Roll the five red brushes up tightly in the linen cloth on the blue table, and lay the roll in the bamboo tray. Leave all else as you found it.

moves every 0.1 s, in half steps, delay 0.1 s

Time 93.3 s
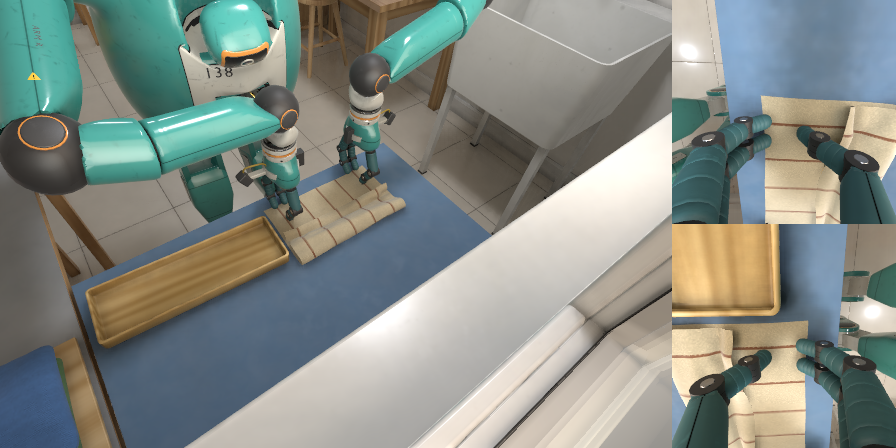C551 R478646380500600500442500581025t500478645i512520646m488521646e420575335 L517645407500600500557500418026t500522645i512479647m488479646e568568458

R500504500
R500506500 L500504500
R499506502t500502500i500498500m500498500 L500504500t500498500i500502500m500502500
R500506500t500505500i500496500m500496500 L501504498t500495500i500505500m500504500
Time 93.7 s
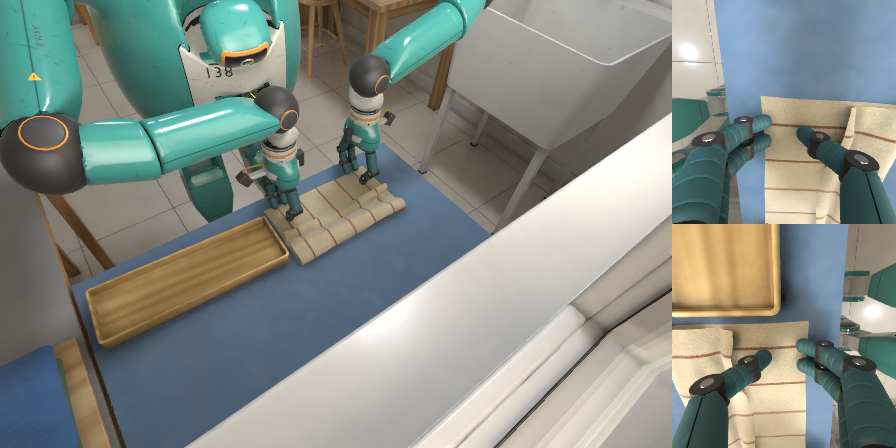C551 R478647380501600500442500581025t500478645i512521646m488521646e420575335 L517646407500600500557500418026t500522645i512479646m488479646e568568458

R502506497 L502504497
R503506495t500505500i500496500m500496500 L505504496t500495500i500505500m500504500
R503506495t500505500i500496500m500496500 L505504496t500495500i500505500m500504500
R503506495t500505500i500496500m500496500 L506504494t500495500i500505500m500504500
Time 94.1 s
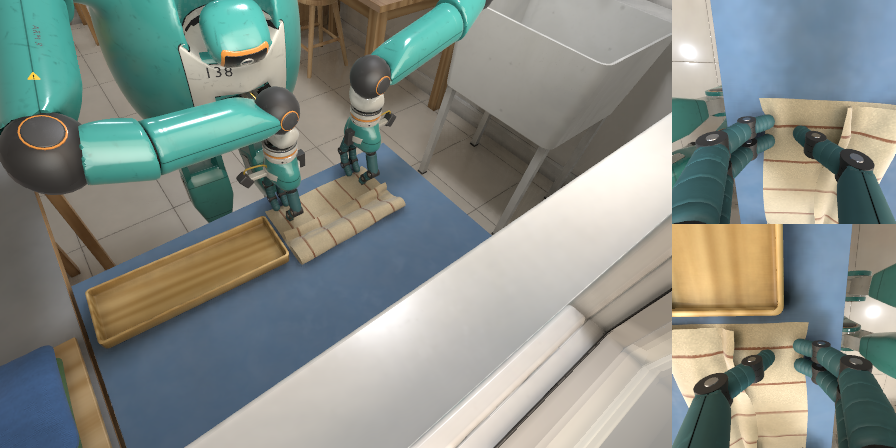C551 R479647379501600500442500581018t500482645i512517646m488518646e420575335 L517646406500600500557500418018t500518645i512482647m488484646e568568458

R503504495t500505500i500496500m500496500 L506502494t500495500i500505500m500504500
R503504495t500505500i500496500m500496500 L506502494t500495500i500505500m500504500
R503504495t500505500i500496500m500496500 L506504494t500495500i500505500m500504500
R503504495t500505500i500496500m500496500 L503504495t500495500i500505500m500504500
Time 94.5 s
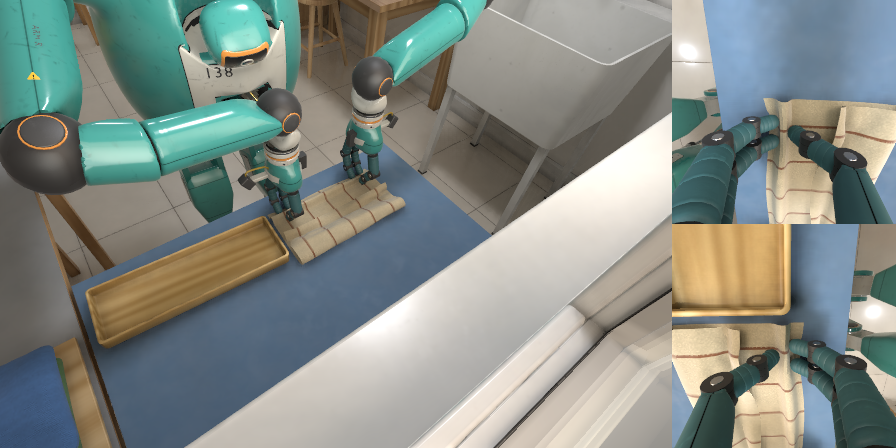C551 R480647378501600500442500581009t500487645i512513646m488514646e420575335 L518646405500600500557500418007t500512645i512487647m488488646e568568457

R502504497t500505500i500496500m500496500 L502502497t500496500i500505500m500504500
Rt500505500i500496500m500495500 Lt500495500i500505500m500504500
Rt500505500i500496500m500495500 L503504499t500495500i500506500m500504500
R500506500t500505500i500496500m500495500 Lt500495500i500506500m500505500
